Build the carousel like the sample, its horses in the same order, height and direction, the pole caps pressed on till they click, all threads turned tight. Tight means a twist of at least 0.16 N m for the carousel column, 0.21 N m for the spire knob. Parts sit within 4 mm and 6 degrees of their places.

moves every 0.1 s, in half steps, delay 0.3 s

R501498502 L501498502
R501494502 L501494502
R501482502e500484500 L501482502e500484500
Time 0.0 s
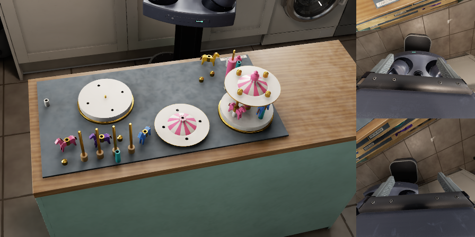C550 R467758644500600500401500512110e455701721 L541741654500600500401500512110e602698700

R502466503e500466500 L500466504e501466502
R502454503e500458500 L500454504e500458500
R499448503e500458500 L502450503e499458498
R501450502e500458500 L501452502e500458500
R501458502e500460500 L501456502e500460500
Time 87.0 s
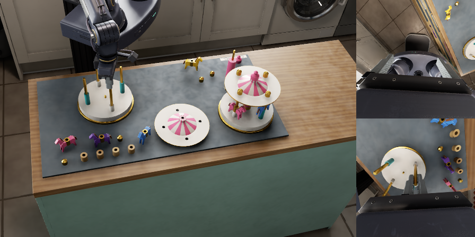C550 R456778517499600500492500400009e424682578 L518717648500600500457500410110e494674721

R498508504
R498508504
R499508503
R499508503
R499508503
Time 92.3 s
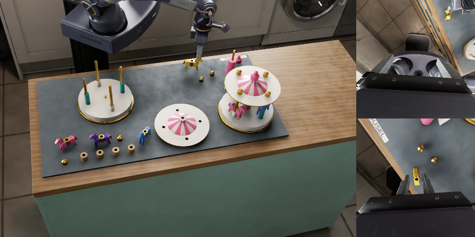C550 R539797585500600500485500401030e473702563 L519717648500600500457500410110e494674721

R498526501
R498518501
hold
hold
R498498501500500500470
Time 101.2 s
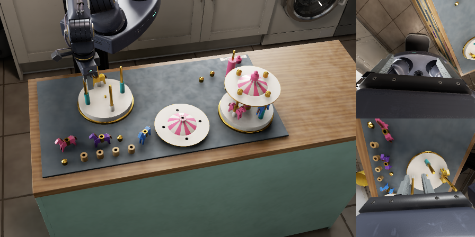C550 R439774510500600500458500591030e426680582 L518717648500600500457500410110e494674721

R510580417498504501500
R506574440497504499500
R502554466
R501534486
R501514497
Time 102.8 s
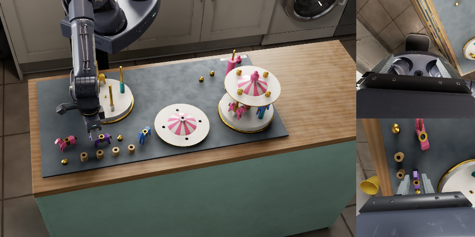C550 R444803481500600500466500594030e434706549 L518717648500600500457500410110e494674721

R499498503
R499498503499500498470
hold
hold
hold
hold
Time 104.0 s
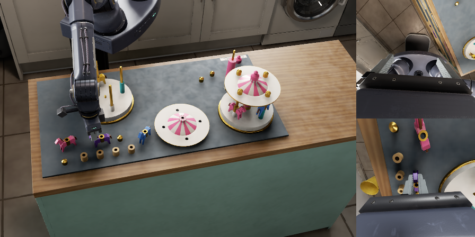C550 R444805481500600500466500594011e434707548 L518717648500600500457500410110e494674721

R499420505500496500500
R497402514500484500500
R492396526500468500500
R490394546500444500500
R486398562501424502500
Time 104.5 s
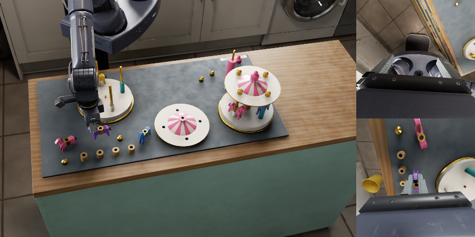C550 R444792481500600500463500593011e434702552 L518717648500600500457500410110e494674721

R484410573501410502500
R482430579502402499500
R482458581502398499500
R484480580500398500500
R484492578501402502500
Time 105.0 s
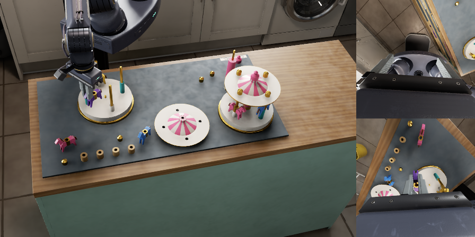C550 R441765496500600499414500551011e428687569 L518717648500600500457500410110e494674721

R484496570501412502500
R489498551500436500500
R493500535502456499500
R496506516502478499500
R499514505
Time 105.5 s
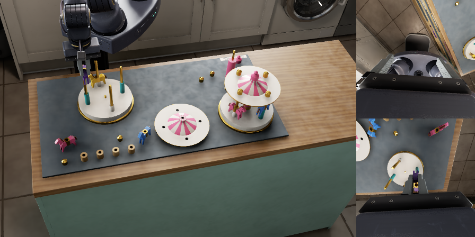C550 R437761515500600499406500467011e424678588 L518717648500600500457500410110e494674721

R499524503
R499528503500500500500
R498516501
hold
R499498503
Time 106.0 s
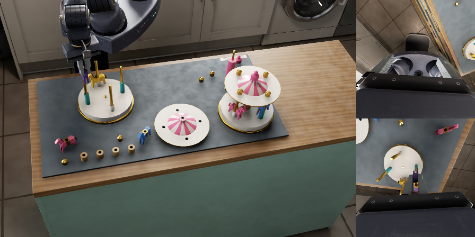C550 R436766518501600500411501454011e424677590 L518717648500600500457500410110e494674721

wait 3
R499500503
R499502503
R499504503
R500506504
R500506504
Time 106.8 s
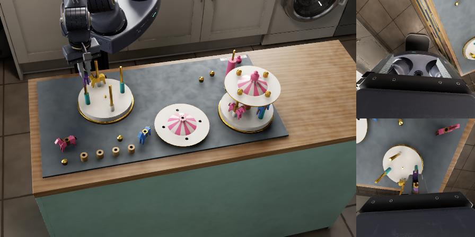C550 R436767518501600500411501454011e424677589 L518717648500600500457500410110e494674721

R499506503498500501500
R498506501
R499506503
R499506503
R499506503
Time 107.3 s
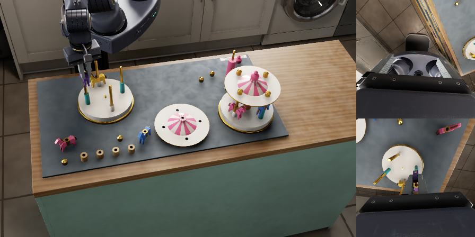C550 R436769519500600500411500454011e424678589 L518717648500600500457500410110e494674721

R499504503
hold
hold
R498510501
R498522501
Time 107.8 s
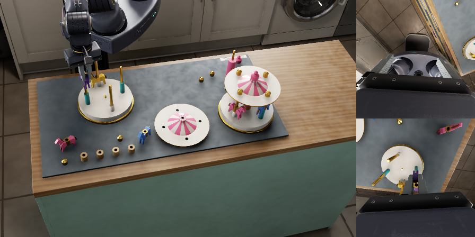C550 R436771519500600500411500454011e424678588 L518717648500600500457500410110e494674721

R499534503
R499542503
R499542503
R498538501
R499534503
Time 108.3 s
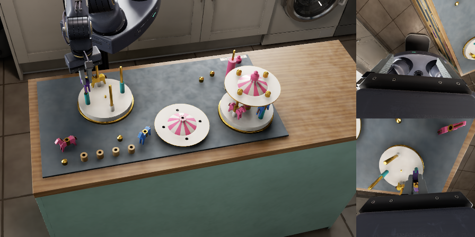C550 R436777519500600500411500454011e424679586 L518717648500600500457500410110e494674721

R499530503
R499524503
R499518503500500500515
R499508503
hold
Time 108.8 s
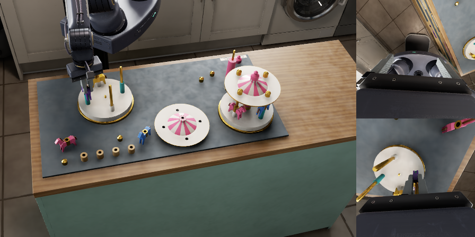C550 R436787518500600500411500454011e425681580 L518717648500600500457500410110e494674721

hold
hold
hold
R499484503
R499470503
R499466503
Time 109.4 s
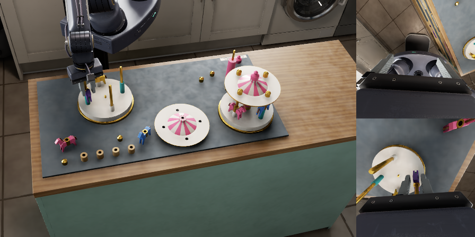C550 R436789518500600500411500453026e425682579 L518717648500600500457500410110e494674721

R498468501500502500504
R498478497500504500500
R494490490500512500500
R483498468500532500500
R470502443500554500500e496522455
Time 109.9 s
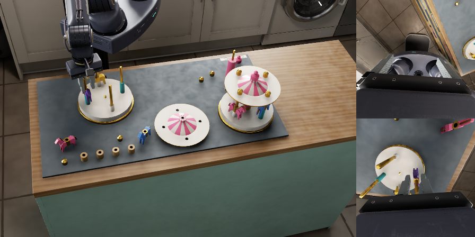C550 R436783518500600500411500454026e425680582 L518717648500600500457500410110e494674721

R461508421500574500500
R450518404500590500500
R450532399500596500500
R450544399498596501500
R453548404498590501500
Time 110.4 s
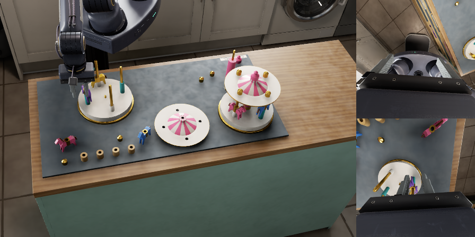C550 R430783506500600500400500492030e424685573 L518717648500600500457500410110e494674721

R459546417498580501500
R469534442497558499500
R481518465497534499500
R491506485498516501500
R496500498498506501500
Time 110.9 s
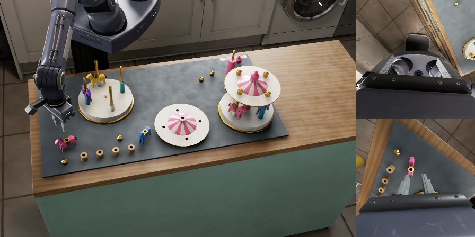C550 R418794479500600501428499570030e426704550 L518717648500600500457500410110e494674721

hold
hold
R501508502500498500500
R502518503
R502526503500498500500
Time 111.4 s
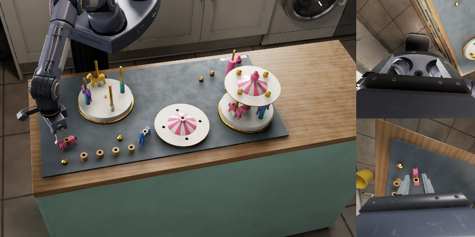C550 R415797474500600500441500581030e426710547 L518717648500600500457500410110e494674721

R501530502
R499526503
R499518503
hold
hold
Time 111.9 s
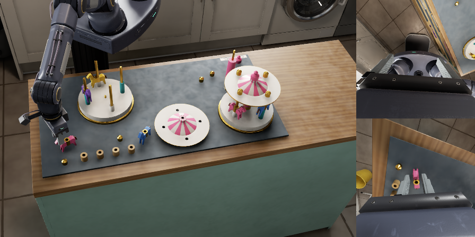C550 R415803474500600500440500580030e426712545 L518717648500600500457500410110e494674721

R499498503499500498470
hold
hold
hold
hold
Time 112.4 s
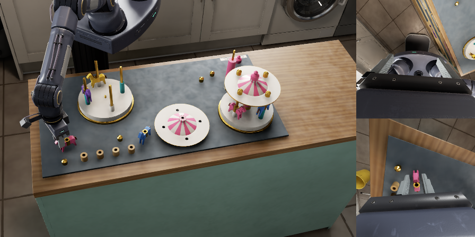C550 R416805474500600500440500580030e426713545 L518717648500600500457500410110e494674721

hold
hold
hold
R502480503500496500500
R508462505500488500500
R525450510498470501500
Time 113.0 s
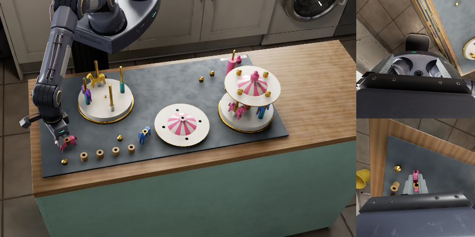C550 R416805474500600500440500580011e426713545 L518717648500600500457500410110e494674721

R543446516500448500500
R560440522500426500500
R572438529500410500500
R571438536500404500500e500458535
R567436541502402499500
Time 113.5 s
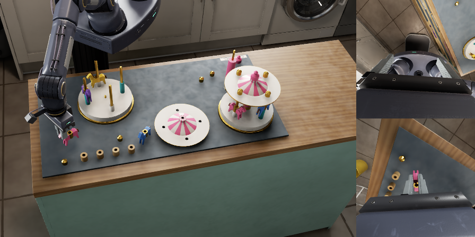C550 R421796476500600500424500565011e427707548 L518717648500600500457500410110e494674721

R565434545502398499500
R562438549500400500500
R557438552500400500500
R554436558500398500500
R548442562500400500500
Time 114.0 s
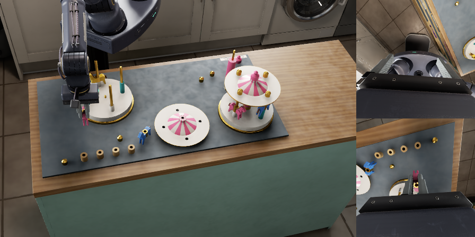C550 R440779485500600500402500479011e428695559 L518717648500600500457500410110e494674721

R543450567502398499500
R541464571502398499500
R536478574500402500500
R532488575500406500500
R523496568500418500500
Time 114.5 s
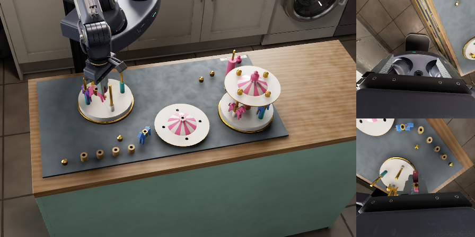C550 R454764501500600500460500408011e427685571 L518717648500600500457500410110e494674721

R516498553500436500500
R509498534502460499500
R504506518502480499500
R500516507500494500500
R499524503
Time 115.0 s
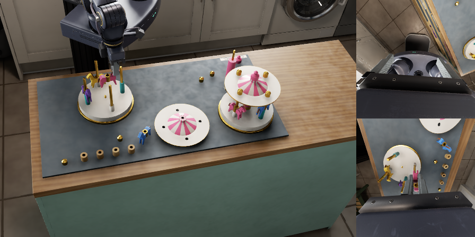C550 R462761518500600500538500408011e425679583 L518717648500600500457500410110e494674721

R498526501
R498516501
hold
hold
R498498504
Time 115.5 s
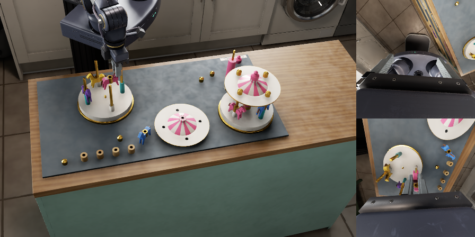C550 R463766520500600500547500412011e425680583 L518717648500600500457500410110e494674721

R497502502
R497504502
R497504502
R495504503
R497506502
R499506503
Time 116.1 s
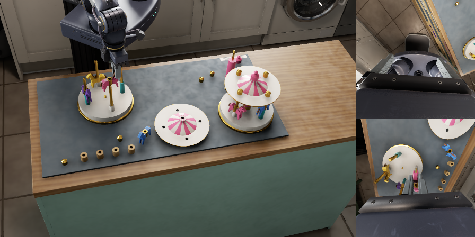C550 R463768520500600500547500412011e425680582 L518717648500600500457500410110e494674721

R499506503
R499506503
R499508503
R498506504
R498502504
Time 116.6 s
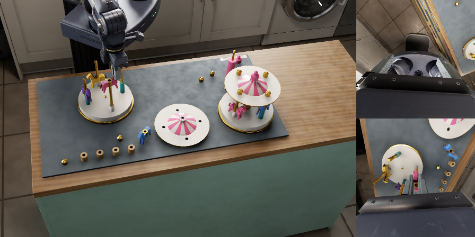C550 R462770520500600500547500412011e425680582 L518717648500600500457500410110e494674721

hold
hold
R501510502
R501524502
R499538503
